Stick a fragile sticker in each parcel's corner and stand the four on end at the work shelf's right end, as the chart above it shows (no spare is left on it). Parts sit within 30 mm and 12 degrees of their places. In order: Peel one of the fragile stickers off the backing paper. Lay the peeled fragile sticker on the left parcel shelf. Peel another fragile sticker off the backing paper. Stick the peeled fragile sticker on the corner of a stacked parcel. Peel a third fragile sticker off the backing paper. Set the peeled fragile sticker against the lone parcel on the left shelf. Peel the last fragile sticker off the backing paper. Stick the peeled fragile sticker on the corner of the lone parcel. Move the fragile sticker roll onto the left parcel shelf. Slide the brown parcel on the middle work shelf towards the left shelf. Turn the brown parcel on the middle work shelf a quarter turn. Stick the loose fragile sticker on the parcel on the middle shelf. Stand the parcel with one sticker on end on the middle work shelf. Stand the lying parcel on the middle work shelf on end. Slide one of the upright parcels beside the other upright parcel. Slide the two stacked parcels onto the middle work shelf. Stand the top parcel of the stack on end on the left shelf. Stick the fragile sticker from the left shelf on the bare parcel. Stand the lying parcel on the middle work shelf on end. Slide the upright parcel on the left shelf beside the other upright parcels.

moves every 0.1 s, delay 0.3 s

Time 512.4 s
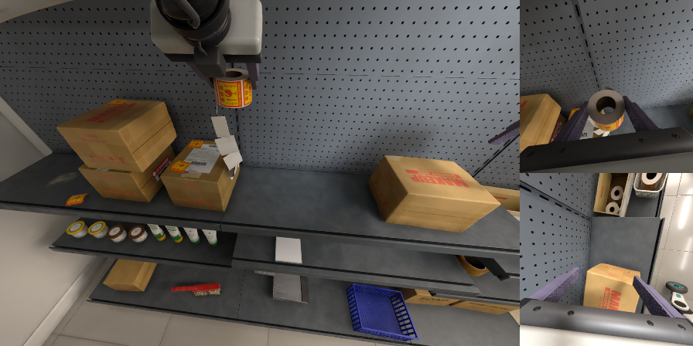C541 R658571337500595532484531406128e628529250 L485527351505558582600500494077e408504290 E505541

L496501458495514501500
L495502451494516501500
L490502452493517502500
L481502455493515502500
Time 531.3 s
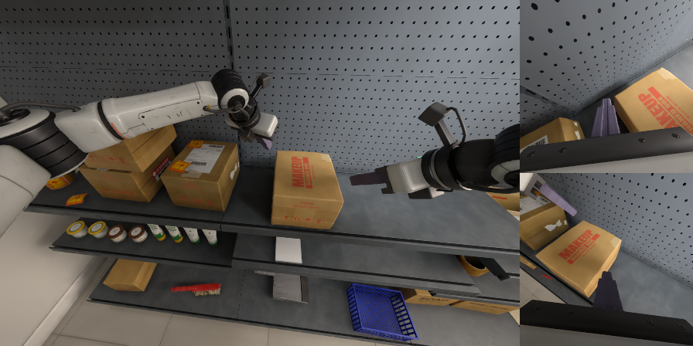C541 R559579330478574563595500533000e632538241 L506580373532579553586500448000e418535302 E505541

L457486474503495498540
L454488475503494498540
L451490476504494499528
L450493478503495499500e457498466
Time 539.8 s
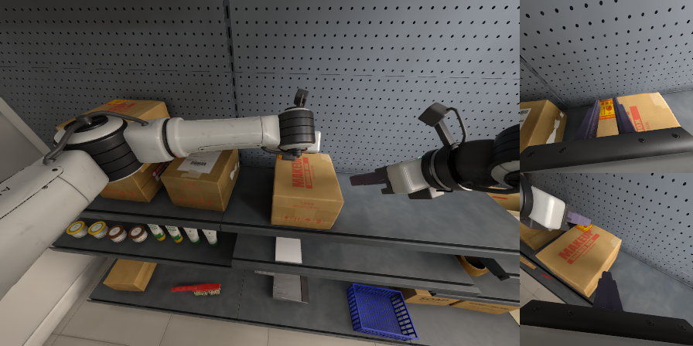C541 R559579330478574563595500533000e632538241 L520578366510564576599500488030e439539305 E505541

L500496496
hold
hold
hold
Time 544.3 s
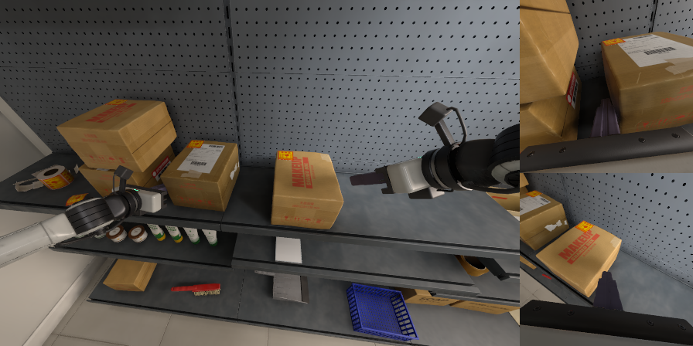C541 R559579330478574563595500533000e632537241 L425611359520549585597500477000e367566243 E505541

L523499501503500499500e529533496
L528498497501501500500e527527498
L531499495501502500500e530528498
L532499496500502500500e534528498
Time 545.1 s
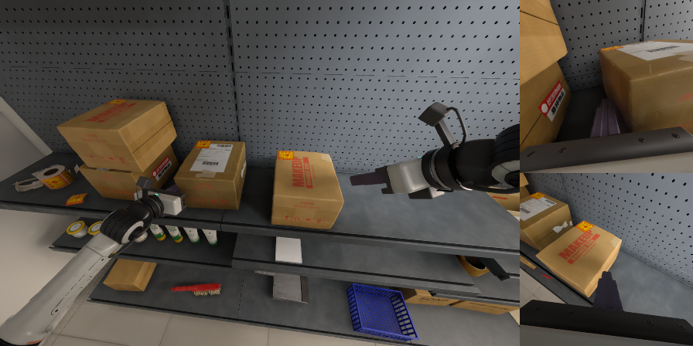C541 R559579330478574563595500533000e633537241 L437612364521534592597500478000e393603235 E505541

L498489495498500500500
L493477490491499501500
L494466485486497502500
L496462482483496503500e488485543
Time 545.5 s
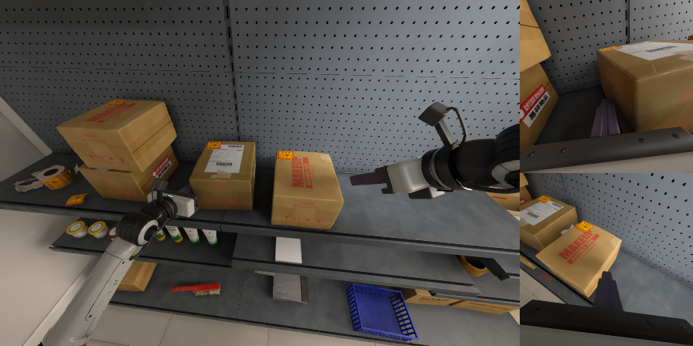C541 R559579330478574563595500533000e632537241 L446611362523534591597500476000e407611233 E505541

L496463481483495503500e488479552
L496467483485496503500
L497474486487497503500e494477544
L498485492e495483526
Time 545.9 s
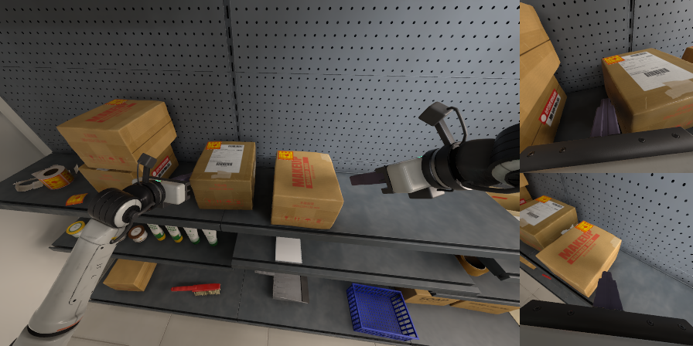C541 R559579330478574563595500533000e632537241 L443598357518551584598499480000e403607245 E505541

L499495498497499500500e497493508
Le499498501
L500500500500500500500
R497499501499500501540 L501497500501501500500
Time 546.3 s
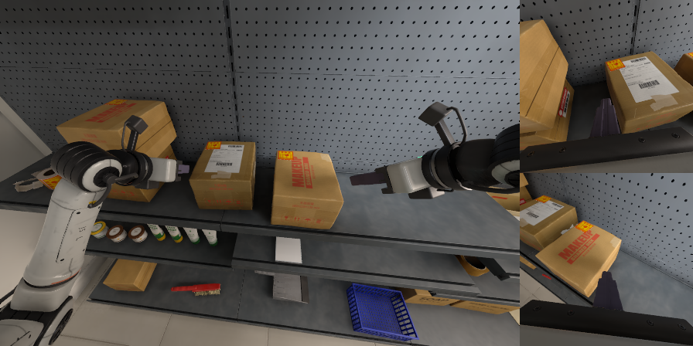C541 R559579330478574563595500533000e632537241 L442587351512565575599500485000e400598262 E505541

R486494504494502504540 L503484500502504500500e488488506
R475489507488503506540 L507471501504507499540e485482513
R468485508486503508540 L513464506505509498540e494484518
R466485508485503509540 L521463511506511497540e504487521
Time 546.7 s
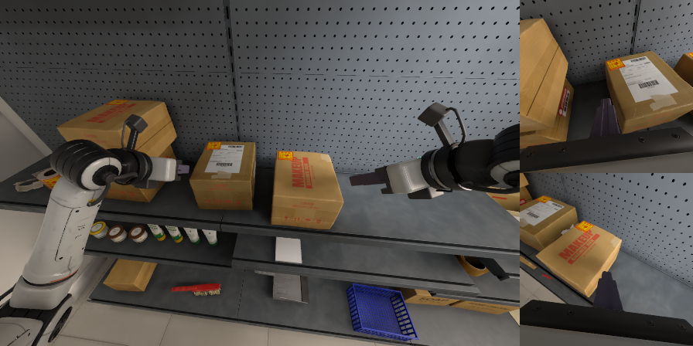C541 R559579330478575563595501533000e632537241 L442587351512565575599499485000e400598262 E505541

R467484508485503509540 L529468517507513498540e511491521
R467484508485503508540 L534477523507513498540
R466484508485503508540 L536481526507512497540
R466484508486503509540 L534483525507512497540
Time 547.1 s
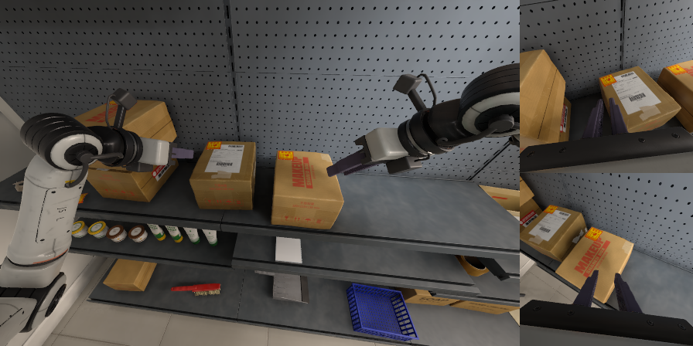C541 R546573333471583548595518526046e625533257 L448572353524559577596498472025e397591270 E505541

R466483508486503509522 L529486520506510498540
R467484508486503508500 L522489515505507498525
R469485508487502508500 L511495508503504499500
R475487506489502507500
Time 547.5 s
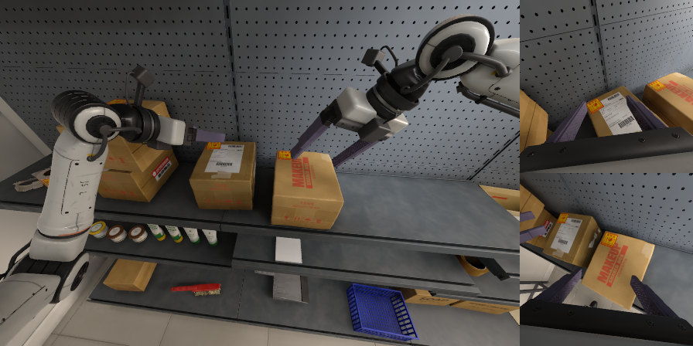C541 R531566337462588530592535516125e613528272 L463563363540551576589499454103e404588278 E505541

R486493503 L500500500
R496497501499501501500
hold
hold
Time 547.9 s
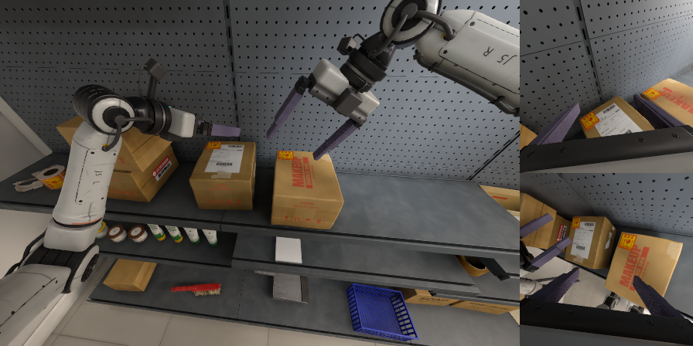C541 R518560340452587513588547504128e601526281 L469560368546547575585500448128e407587281 E505541

hold
R500501500 Le484490499
Le469478497
Le465473496
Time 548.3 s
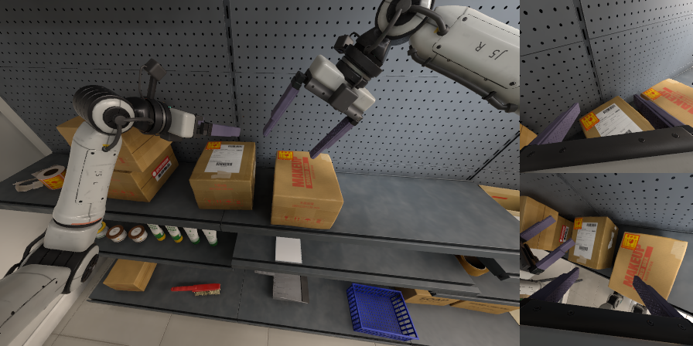C541 R517559340452587512588548503128e599526282 L469560368546547576585500448128e407587281 E505541

Le468471496
Le472470496
Le476469496
Le478470495
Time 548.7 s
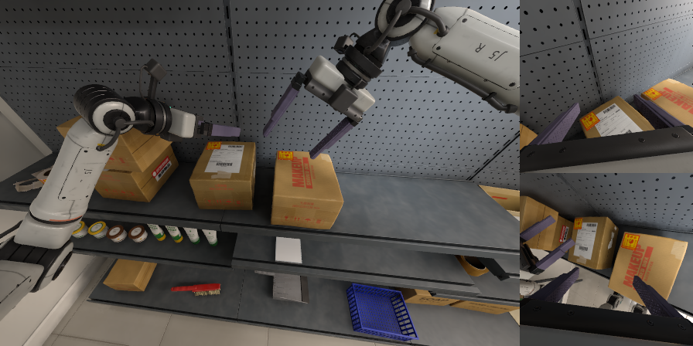C541 R517559340452587513588548503128e600526282 L469560368546547576586500448128e396579280 E505541

Le482470496
Le484470496
Le487471496
Le489473496
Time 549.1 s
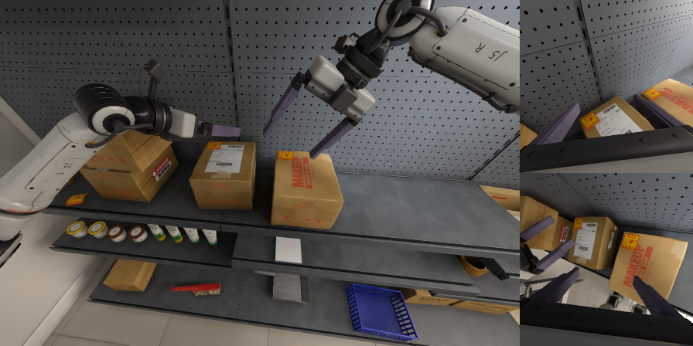C541 R517559340452587513588548503128e600526282 L469560368546547576586500448128e385566278 E505541

Le492474497
Le492475496
Le493475496
Le496476497
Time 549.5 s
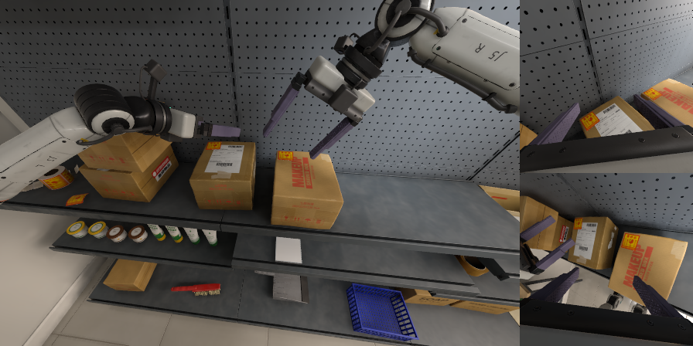C541 R517559340452587513588548503128e600526282 L469560368546547576586500448128e379553276 E505541

Le497482498
hold
hold
hold
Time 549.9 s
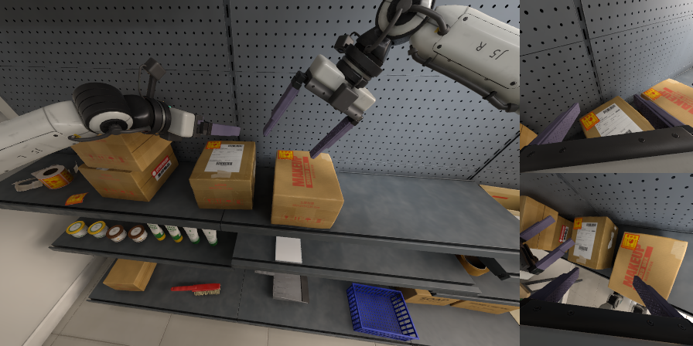C541 R517559340452587512588548503128e600526282 L469560368546547576586500448128e377543275 E505541

hold
hold
L501500499
L504500497500502500500
L507499495500504499500
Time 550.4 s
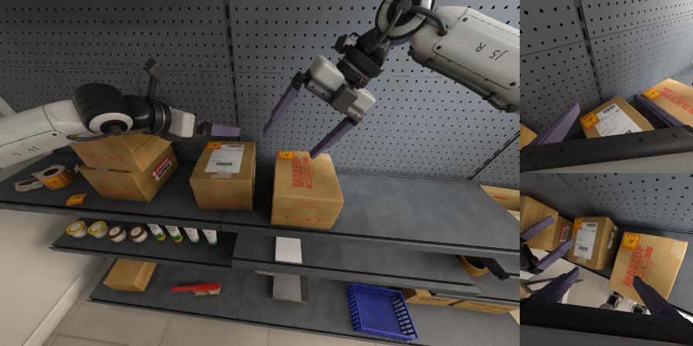C541 R517559340452587513588548503128e600526282 L469560368546547576585500448128e376540275 E505541

L509498494499505498500
L512498492499507498500
L516496489500508498500
L518494487501509497500
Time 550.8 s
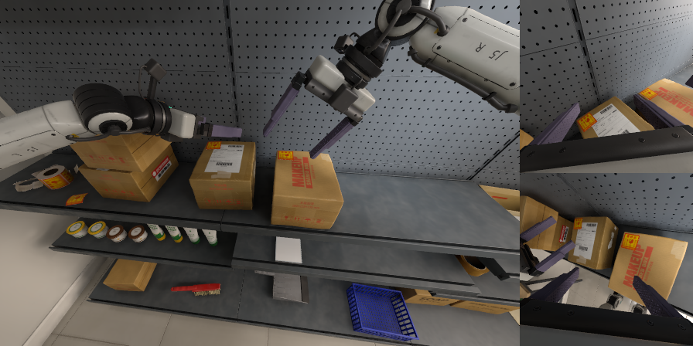C541 R517559340452587513588548503128e600526282 L471559366550547573583499444128e376540275 E505541

L520492485501511496500e498497499
L521490484501512495500e498497499
L522485483502512493500e499499499
L522482482503512492500e498498498
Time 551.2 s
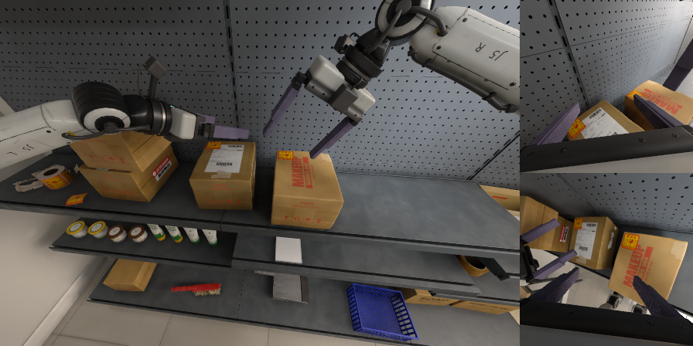C541 R517559340452587513588548503128e600526282 L478557361560544567575496434128e376541274 E505541

Re501498499 L521477482504512491500e498498498
Re500498499 L519473483505511489500e499499498
L517469485506509488500e498500497
L514464487507507487500e499499497
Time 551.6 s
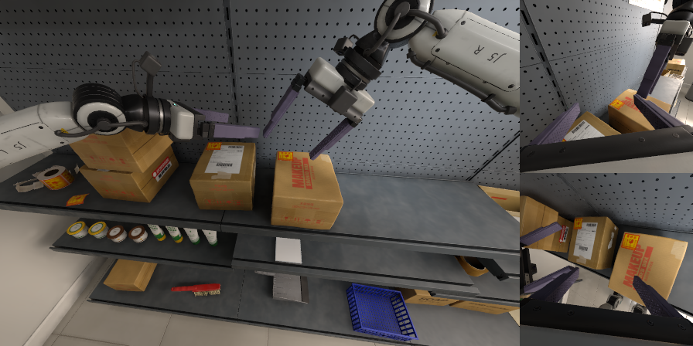C541 R517560340452587513588548503128e600527282 L488551353576535556562492422128e376540274 E505541

Re499503501 L509460491507506486500e497498499
L504459495508503485500e497498496
L498457501508499484500e498500497
L492457505508496484500e499499497
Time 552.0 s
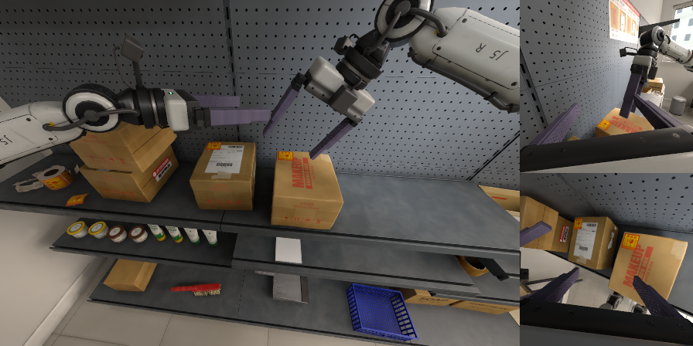C541 R517559340452587513588548503128e600525282 L494536347587514547549489414128e375539273 E505541

L486460511507493485500
L480464517506490486500e499496498
L474470523504486487500e498502498
L467478528502483489500e498501497
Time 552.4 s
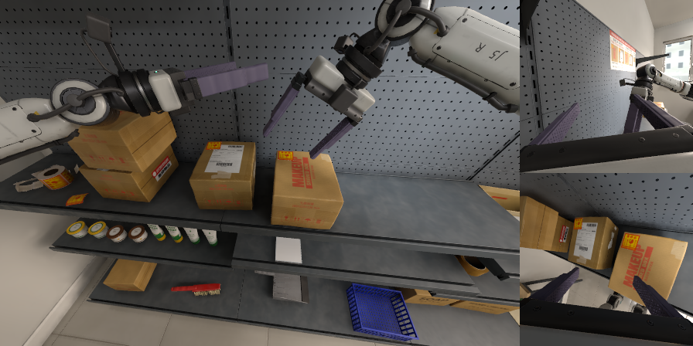C541 R517559340452587513588548503128e600526282 L492518348586488550549488414128e374538272 E505541

L463488530499481493500e498501497
L460497531496479496500e498500497
L459509532493478499500e498499497
L459519529491479502500e499497497
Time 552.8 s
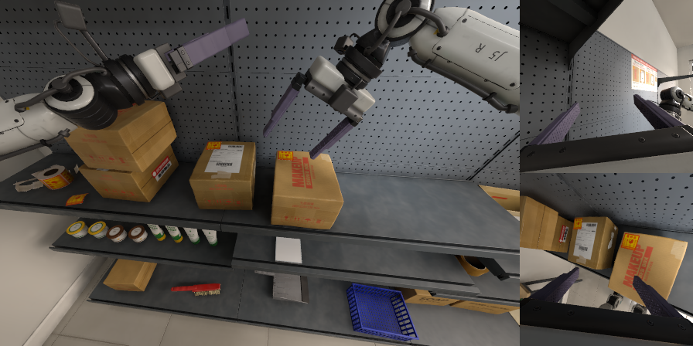C541 R517559340452587513588548503128e600526282 L480505359569472567564482426128e373537270 E505541

L459529525487479505500e497498496
L461536519484481508500e499499498
L466543512482483510500e499498499
L470548506479486510500e499497499
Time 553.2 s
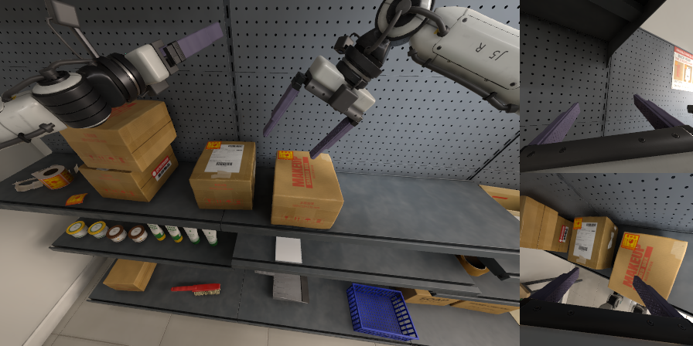C541 R517559340452587513588548503128e600526282 L461510372544481588585476452128e372536269 E505541

L476550501477490509500e501497501
L482549496476494507500e502496502
L489547493476498504500e502499503
L494545490476500501500
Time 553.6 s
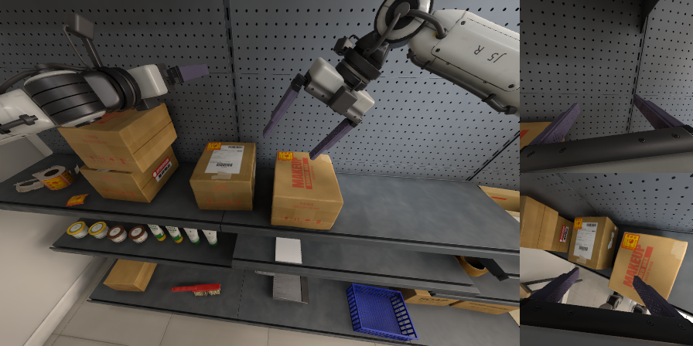C541 R517560340452587513588548503128e600526282 L447530377522513597596479481128e372536268 E505541

L498542487476501500500
L502536484478503499500
L506531481479505497500
L509527479480506497500
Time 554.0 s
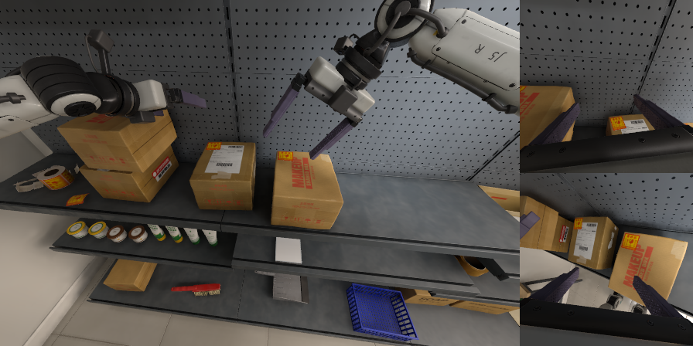C541 R517559340452587513588548503128e600526282 L442551373518547586597479491128e373536269 E505541

L511522478482506497500
L512518477483507496500
L512514477485507496500
L512510477486507496500
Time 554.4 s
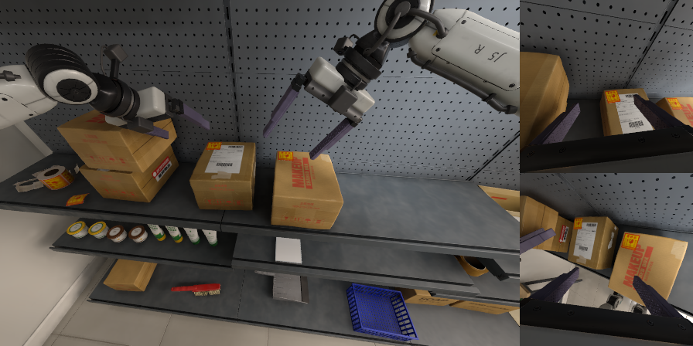C541 R517559340452587513588548503128e600526282 L445564365526570566596473491128e374535271 E505541

L512507478488507496500
L512504481490507495500
L511501483491507495500
L509500485492506496500
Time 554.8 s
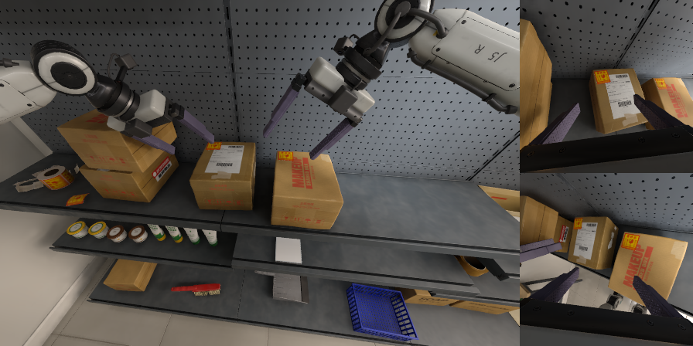C541 R517559340452587513588548503128e600526282 L450569354537581546593465488128e375535272 E505541

L507500487494505497500
L506499489495504498500
L504499492496503498500
L503499496
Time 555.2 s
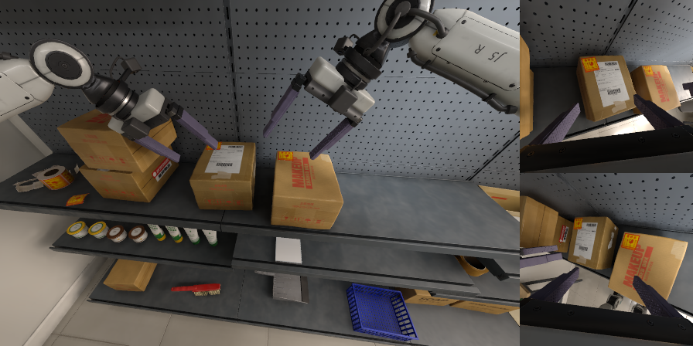C541 R517559340452587513588548503128e600526282 L455570347546583531589457484128e375536273 E505541

L501500498499501499500
hold
hold
L500500500
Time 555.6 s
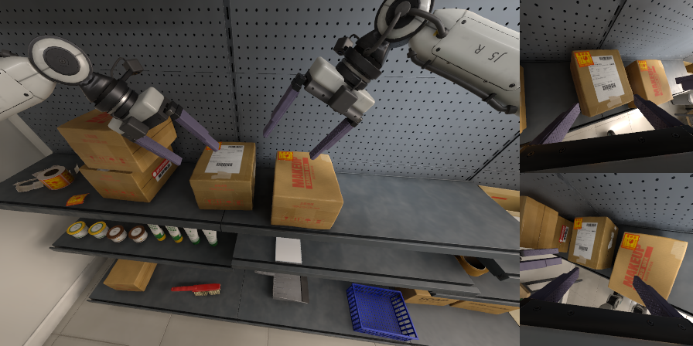C541 R517559340452587513588548503128e600526282 L457570344549583526587454482128e376536273 E505541

hold
R492502501 L500503502
R477505503 L501508506
R462509504 L501510507
R453511505 L500506504
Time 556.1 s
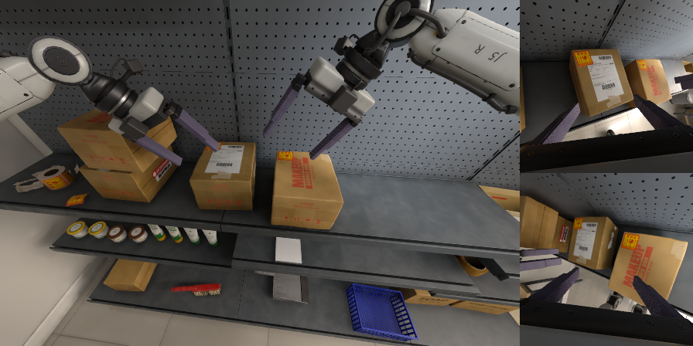C541 R516559340452587513588548503128e600526282 L457570344550583525587454482128e375536273 E505541

R452513508499500500500
R455515514498500500500
R464518519496500501500
R477519522495500501500
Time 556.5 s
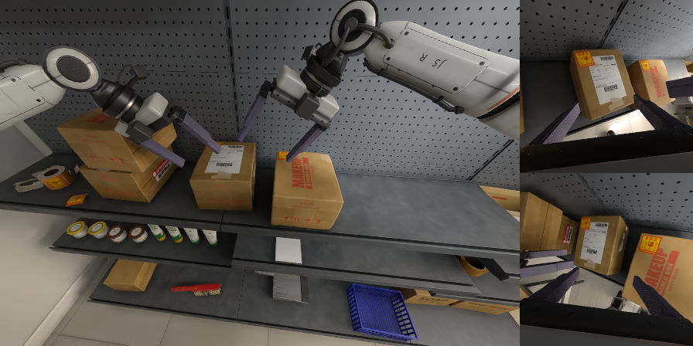C541 R499564342452587512588548503128e590526287 L457573346550583525587454482128e376537274 E505541

R489514519496500501500
R496508510498501500500
hold
hold
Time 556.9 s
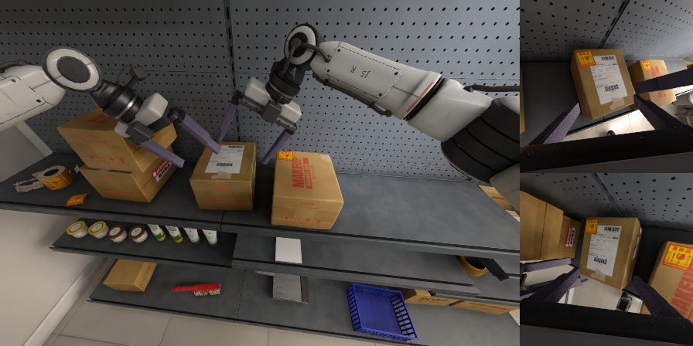C541 R486571350451587506587549500128e571529293 L457573346549583525587454482128e376537274 E505541

R500499501500500500500
hold
R500500500
R500505504 L501506504
